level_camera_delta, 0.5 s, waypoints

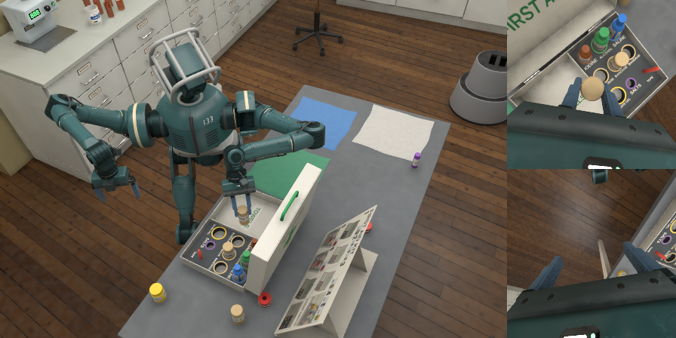R -545 1115 917, 0 100 0, 100 0 8, 110. L -128 1200 888, 8 87 -49, -99 1 -14, 36. Base. Camera 1343, -6 74 67, 100 8 0

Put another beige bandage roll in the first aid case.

R500500500500500500500 L472538457499500500495 B500500500
